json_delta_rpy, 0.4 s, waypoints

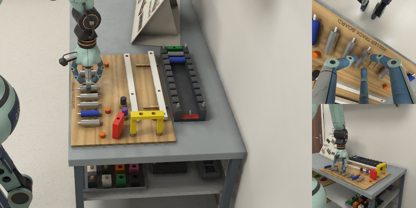R 333 100 904, 0 0 -100, -4 100 0, 35, tips 0 -26 146, 22 13 146, -22 13 146. Base. Camera 340 -1303 1951, 13 77 -63, 99 -11 6

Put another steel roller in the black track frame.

{"arm": {"position": {"x": 0.7, "y": 0.2, "z": -18.8}, "rotation": {"roll": 0.0, "pitch": -0.1, "yaw": 0.0}, "grip": 0.26, "thumb": {"thumb_x": 0.0, "thumb_y": -1.1, "thumb_z": 0.0}, "index": {"index_x": 1.3, "index_y": 0.6, "index_z": 0.0}, "middle": {"middle_x": -0.2, "middle_y": 0.2, "middle_z": 0.0}}, "base": {"forward": 0.0, "left": -0.1, "turn_left": 0.0}}
